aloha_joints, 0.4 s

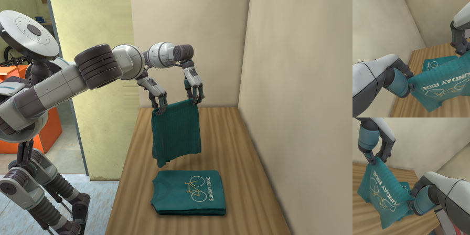R joints 141 18 -107 115 -94 97 -48, 602 38 394, 1 0 -100, 76 -65 1, 2, tips 24 51 150, 29 75 154, 6 71 153. L joints 107 45 -72 92 95 -70 -10, 779 139 396, -1 0 -100, -56 83 1, 3, tips 23 -50 151, 31 -74 155, 5 -71 154. Torso joints 499. Base. Camera 698 -1132 994, 0 88 -48, 100 0 -1
[1.871, 0.792, -1.251, 1.604, 1.651, -1.221, -0.176, 0.02, 0.023, -0.050, 0.151, 0.031, -0.074, 0.155, 0.005, -0.071, 0.154, 2.462, 0.308, -1.873, 2.005, -1.636, 1.700, -0.835, 0.02, 0.024, 0.051, 0.150, 0.029, 0.075, 0.154, 0.006, 0.071, 0.153, 0.499, 0.000, 0.000, 0.000]

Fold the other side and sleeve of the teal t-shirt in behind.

[1.870, 0.792, -1.250, 1.603, 1.652, -1.220, -0.177, 0.00, 0.025, -0.074, 0.141, 0.030, -0.054, 0.147, 0.006, -0.063, 0.150, 2.462, 0.306, -1.873, 2.004, -1.635, 1.701, -0.836, 0.00, 0.025, 0.071, 0.142, 0.029, 0.056, 0.147, 0.006, 0.066, 0.150, 0.499, -0.003, -0.007, -0.007]
